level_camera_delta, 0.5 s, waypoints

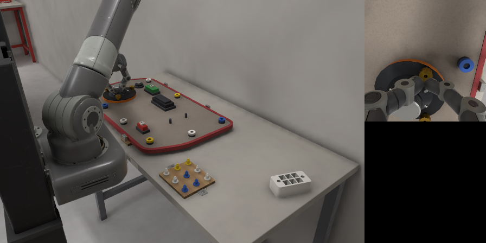R -310 563 1335, -2 100 9, -82 4 -57, 1, tips 0 -15 175, 30 120 162, 0 9 176, -30 120 161. Base. Camera 1516, -1 48 87, 100 2 0

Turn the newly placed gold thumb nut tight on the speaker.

R500508500501413492505t500500501i500505495m500505502r500505496 B500500500
